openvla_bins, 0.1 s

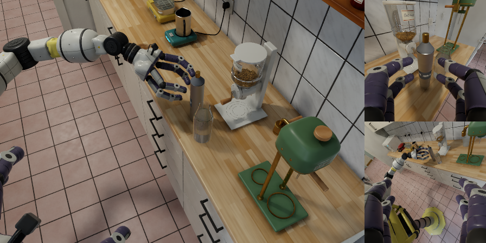R -217 153 537, 10 -21 97, 79 61 5, 202, tips 29 -117 235, 29 116 235, -29 116 235, -29 -116 235. L 9 -158 1312, 86 51 6, -39 72 -58, 74, tips 29 50 235, 29 -50 235, -29 -50 235, -29 50 235. Camera 1116, -1 -63 -78

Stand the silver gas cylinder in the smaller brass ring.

128 128 128 128 128 128 255 128 128 128 128 128 128 128 128 128 128 128 128 137 133 128 128 128 128 83 128 130 129 128 123 130 128 123 130 128 133 130
